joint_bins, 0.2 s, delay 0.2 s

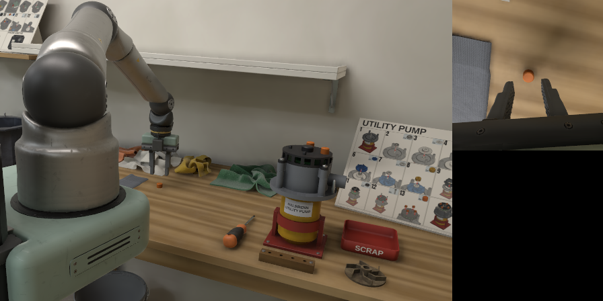R joints -46 68 -33 73 41 51 -23, 600 291 56, -1 0 -100, 45 -89 0, 37. Torso joints 583. Base. Camera -325 -480 448, 84 48 -25, 51 -86 7

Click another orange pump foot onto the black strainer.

128 130 130 129 129 123 125 85 128 128 128 128
